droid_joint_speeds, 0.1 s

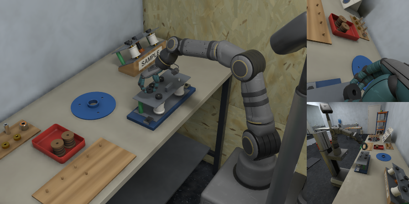R joints 34 20 23 87 26 52 -62, 547 -38 148, 0 0 -100, 80 60 1, 23, tips 12 21 104, 20 57 106, 6 57 105. Torso joints 479. Base. Camera -183 929 1012, 47 -64 -61, -81 -58 -2

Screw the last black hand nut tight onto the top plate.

[0.34, 0.47, -0.10, -0.77, -0.04, 0.79, -0.56, 0.90, 0.000, 0.000, 0.000, 0.000, 0.000, 0.000, 0.000, 0.000, 0.000, 0.000, 0.000, 0.000, 0.00]
